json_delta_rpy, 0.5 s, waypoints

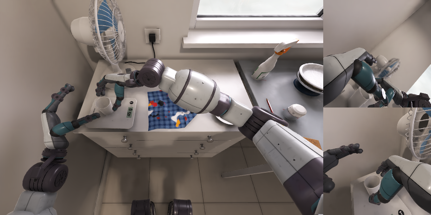R 552 240 90, -39 51 -77, 67 73 14, 82, tips 21 7 153, 30 110 154, 6 109 154. L 475 286 184, 74 -67 7, -62 -71 -32, 119, tips 21 13 152, 30 -130 154, 6 -130 154. Camera 219 0 575, 52 0 -86, 0 -100 0

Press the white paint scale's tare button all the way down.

{"right": {"position": {"x": 45.7, "y": -84.0, "z": 9.1}, "rotation": {"roll": -0.8, "pitch": -0.6, "yaw": 0.2}, "grip": 0.76, "thumb": {"thumb_x": 0.0, "thumb_y": -4.4, "thumb_z": -0.1}, "index": {"index_x": 0.0, "index_y": 3.9, "index_z": -0.1}, "middle": {"middle_x": 0.0, "middle_y": 4.4, "middle_z": -0.1}}, "left": {"position": {"x": 0.0, "y": -0.2, "z": -0.1}}}
